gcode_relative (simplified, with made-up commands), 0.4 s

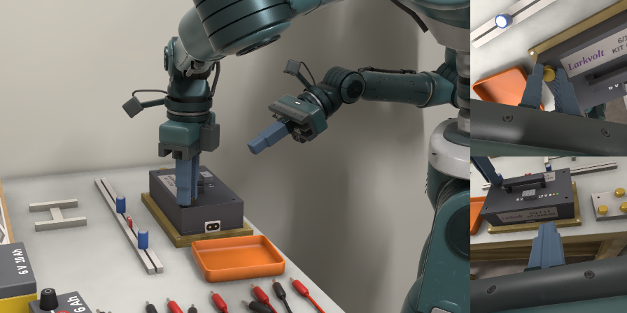R 362 29 99, 56 68 -47, 78 -63 1, 0. L 392 248 77, 1 0 -100, 6 -100 0, 16. Base. Camera -41 1138 451, 35 -89 -30, -93 -38 3

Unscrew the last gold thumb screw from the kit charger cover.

T1 G91 G1 X0.0 Y0.0 Z0.0 A0.0 B0.0 C0.0 S0.3
T2 G91 G1 X0.0 Y-0.3 Z-0.1 A-0.2 B0.1 C45.4 S8.6
